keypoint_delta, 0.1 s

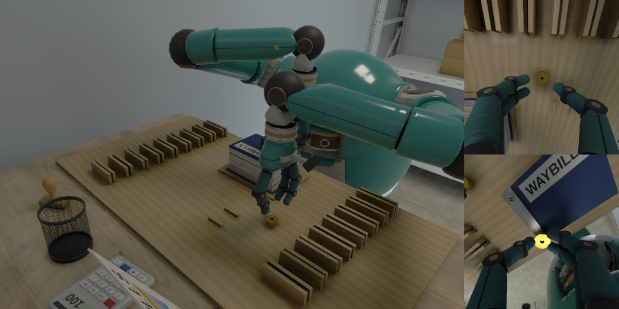R 164 393 795, 0 100 0, -20 0 98, 18, tips 0 -19 145, 12 16 146, -12 16 147. L 97 440 611, 0 100 -1, -71 0 -71, 38, tips 0 28 146, 12 -27 147, -12 -27 147. Base. Camera 512, 1 48 88, 100 -2 0

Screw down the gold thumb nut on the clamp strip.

R500500500486499515514499485t500505499i500495499m500496499 L500500500503501503497500497t500500500i500500500m500500500 B500500500
